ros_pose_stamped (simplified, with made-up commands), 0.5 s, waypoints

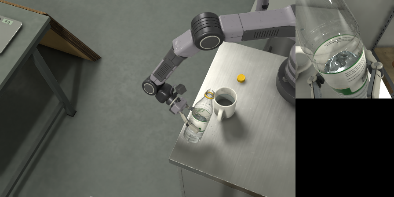R 386 -178 93, -1 94 -34, 90 15 40, 58. Camera 825 152 1230, -31 -40 -86, -64 76 -12
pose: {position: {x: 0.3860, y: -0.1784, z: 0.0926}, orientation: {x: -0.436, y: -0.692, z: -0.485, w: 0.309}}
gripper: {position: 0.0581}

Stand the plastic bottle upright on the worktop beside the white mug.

pose: {position: {x: 0.3860, y: -0.1783, z: 0.0850}, orientation: {x: -0.505, y: -0.617, z: -0.419, w: 0.434}}
gripper: {position: 0.0530}
